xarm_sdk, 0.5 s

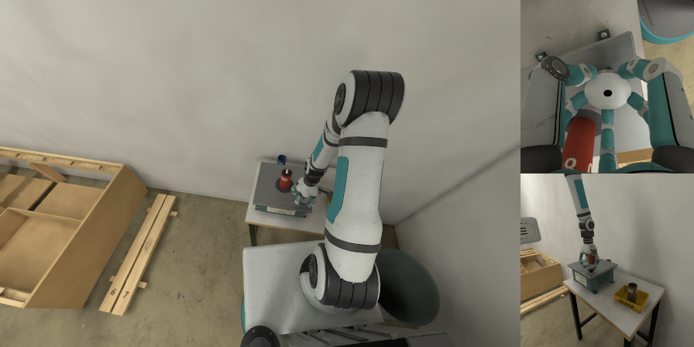R 447 -76 195, -1 0 -100, -5 100 0, 51, tips 0 -33 146, 33 -11 146, 20 28 146, -20 28 146, -32 -11 146. Base. Camera 14 180 1061, 57 -5 -82, -9 -100 0
arm.set_servo_cartesian([447.1, -76.0, 195.0, -180.0, -0.3, -177.0])
arm.set_gripper_position(277)
arm.move_thumb(0.0, -33.0, 146.0)
arm.move_index(32.6, -10.7, 146.4)
arm.move_middle(20.1, 28.0, 146.0)
arm.move_ring(-19.6, 27.5, 146.4)
arm.move_little(-31.7, -10.8, 146.2)
base.move(0.0, 0.0, 0.0)

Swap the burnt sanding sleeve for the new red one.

arm.set_servo_cartesian([447.4, -76.0, 229.9, -180.0, -0.3, -177.0])
arm.set_gripper_position(198)
arm.move_thumb(0.0, -22.9, 142.3)
arm.move_index(18.6, -5.8, 141.2)
arm.move_middle(11.9, 16.9, 140.9)
arm.move_ring(-11.3, 15.3, 141.2)
arm.move_little(-17.7, -4.8, 140.2)
